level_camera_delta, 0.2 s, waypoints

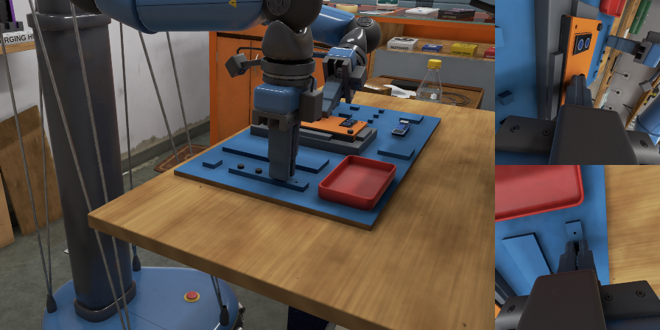R 54 264 589, 0 100 0, -50 0 -86, 7. L 140 243 805, -44 49 -76, -25 -87 -42, 0. Base. Camera 296, 1 40 92, 100 -2 0

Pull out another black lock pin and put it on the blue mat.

R501503499500500500493 L499507500502500500501 B500500500
